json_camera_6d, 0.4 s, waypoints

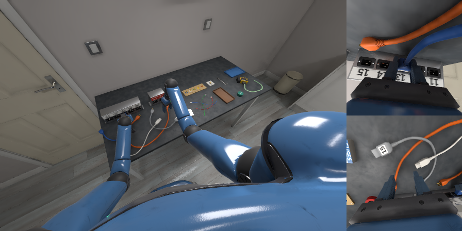R -44 -50 865, -14 59 80, -77 44 -46, 49. L -367 22 897, -35 -10 93, -87 39 -29, 33. Camera 779, 0 -59 -80
{"right": {"position": [-0.044, -0.050, 0.865], "rotation": [0.619, 0.679, -0.394, -0.773, 0.439, -0.458], "gripper": 0.049}, "left": {"position": [-0.367, 0.022, 0.897], "rotation": [0.335, 0.916, 0.222, -0.873, 0.390, -0.292], "gripper": 0.033}}

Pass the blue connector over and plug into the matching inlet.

{"right": {"position": [-0.044, -0.050, 0.864], "rotation": [0.619, 0.679, -0.394, -0.773, 0.439, -0.458], "gripper": 0.049}, "left": {"position": [-0.372, 0.014, 0.902], "rotation": [0.334, 0.916, 0.222, -0.873, 0.390, -0.292], "gripper": 0.000}}
